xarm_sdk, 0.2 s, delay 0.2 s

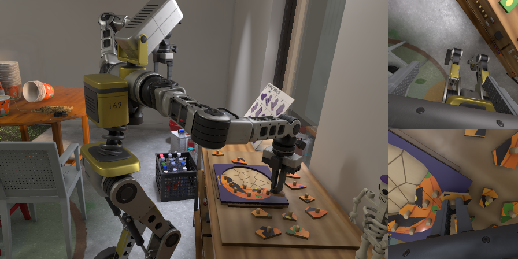R 283 -542 80, 1 -1 -100, 13 -99 1, 11. L 287 184 310, 0 0 -100, 0 -100 0, 110. Base. Camera -435 -988 549, 59 73 -34, 79 -61 6
right.set_servo_cartesian([282.9, -542.2, 79.5, 179.4, -0.3, 7.3])
right.set_gripper_position(82)
left.set_servo_cartesian([287.4, 184.1, 310.1, 180.0, 0.1, 0.0])
left.set_gripper_position(850)
base.move(0.0, 0.0, 0.0)

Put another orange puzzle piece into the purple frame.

right.set_servo_cartesian([274.8, -423.2, 78.8, 180.1, -0.1, -31.3])
right.set_gripper_position(0)
left.set_servo_cartesian([287.4, 184.0, 310.0, 180.0, 0.0, 0.0])
